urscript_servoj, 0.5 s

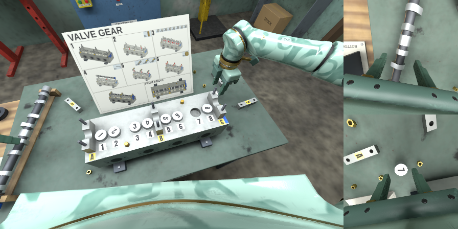R joints 83 41 -87 93 -133 101 98, 517 -222 67, -1 -1 -100, -98 -21 1, 50. L joints 85 107 -96 117 102 -72 -149, 318 525 90, 17 0 -99, -1 -100 0, 62. Torso joints 302. Base. Head -3 61. Camera 146 -4 519, 49 -3 -87, -6 -100 0
servoj([1.4536, 0.7236, -1.5198, 1.6178, -2.3236, 1.7648, 1.7119]) # right
rq_move(140) # right
servoj([1.4754, 1.8705, -1.6787, 2.0498, 1.7856, -1.2532, -2.5950]) # left
rq_move(112) # left
set_torso([0.302])
set_base([0.000, 0.000, 0.0000])
set_head([-0.0602, 1.0628])

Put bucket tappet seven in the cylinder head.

servoj([1.4334, 0.7202, -1.5195, 1.6153, -2.3336, 1.7431, 1.7255]) # right
set_base([0.000, 0.000, -0.0003])
